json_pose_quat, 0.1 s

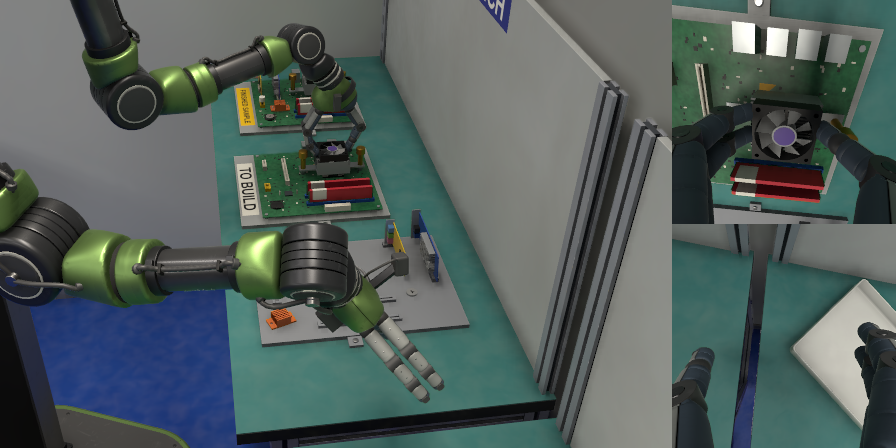R 697 -105 167, 60 13 -79, 52 -81 26, 126, tips 0 -75 146, 12 74 147, -12 74 147. L 411 550 65, -3 -1 -100, 90 43 -3, 51, tips 0 36 144, 12 -33 146, -12 -33 146. Base. Camera 806 -868 920, -21 79 -58, 96 27 2
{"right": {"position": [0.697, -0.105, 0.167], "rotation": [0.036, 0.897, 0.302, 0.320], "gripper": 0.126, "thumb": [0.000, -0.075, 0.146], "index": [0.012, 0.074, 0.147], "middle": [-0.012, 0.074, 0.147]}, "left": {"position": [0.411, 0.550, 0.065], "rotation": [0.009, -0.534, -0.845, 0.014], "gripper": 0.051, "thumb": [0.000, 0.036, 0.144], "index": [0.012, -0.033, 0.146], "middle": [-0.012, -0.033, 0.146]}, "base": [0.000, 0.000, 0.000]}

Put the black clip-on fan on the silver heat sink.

{"right": {"rotation": [0.035, 0.897, 0.302, 0.319]}, "left": {"position": [0.408, 0.548, 0.055], "rotation": [0.010, -0.534, -0.846, 0.011], "gripper": 0.037, "thumb": [0.000, 0.003, 0.134], "index": [0.012, -0.007, 0.138], "middle": [-0.012, -0.006, 0.139]}}
